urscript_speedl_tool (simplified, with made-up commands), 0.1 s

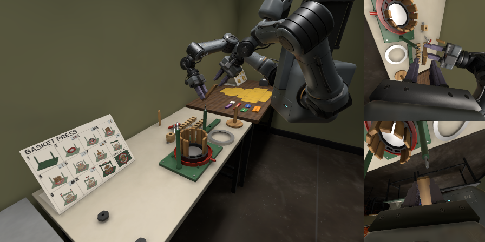R 120 322 979, 43 80 -42, 70 0 72, 29. L 183 224 918, -44 79 43, -57 -61 55, 30. Base. Camera 664, -1 44 90, 100 2 0

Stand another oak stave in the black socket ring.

right: speedl(in_tool([0.000, 0.000, 0.000, 0.00, 0.00, 0.00]), a=5)
right: rq_move(255)
left: speedl(in_tool([0.001, 0.000, 0.106, 0.00, 0.00, 0.00]), a=5)
left: rq_move(174)
set_base([0.000, 0.000, 0.00])
